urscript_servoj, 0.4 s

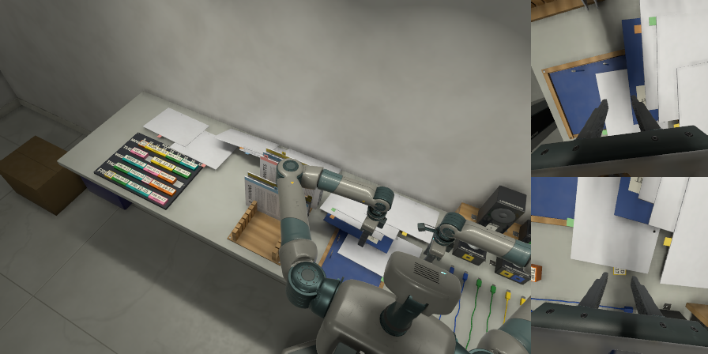R joints 92 31 -101 112 88 -80 -8, 543 -105 71, 0 1 -100, 100 -1 0, 54. L joints 87 37 -88 122 -91 91 -9, 490 141 107, -3 1 -100, 100 -6 -3, 54. Torso joints 649. Base. Camera -357 149 1387, 56 30 -77, 49 -87 2
servoj([1.5996, 0.5333, -1.7565, 1.9481, 1.5292, -1.3963, -0.1459]) # right
rq_move(148) # right
servoj([1.5106, 0.6468, -1.5434, 2.1302, -1.5899, 1.5965, -0.1501]) # left
rq_move(148) # left
set_torso([0.649])
set_base([0.000, 0.000, 0.0000])

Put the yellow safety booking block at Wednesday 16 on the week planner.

servoj([1.5869, 0.5320, -1.7630, 1.9452, 1.5182, -1.3881, -0.1467]) # right
servoj([1.5031, 0.6142, -1.5485, 2.3416, -1.6186, 1.6012, 0.0738]) # left
set_torso([0.650])
set_base([0.000, 0.000, 0.0001])
